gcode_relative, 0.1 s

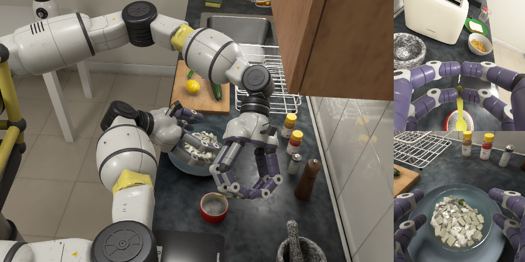R 713 242 88, 77 30 -56, 36 -93 0, 134, tips 29 -86 236, 29 74 235, -29 88 234, -29 -88 235. L 800 -87 188, -18 -82 -54, -94 -2 35, 0, tips 29 13 210, 29 -9 210, -29 -14 211, -29 15 211. Camera 635 -622 987, 4 71 -71, 100 -4 2

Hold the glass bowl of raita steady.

T1 G91 G1 X0.0 Y0.1 Z0.0 A0.0 B0.0 C0.0 S135.0
T2 G91 G1 X-4.6 Y-1.9 Z-7.6 A-1.8 B-0.6 C-1.0 S0.0
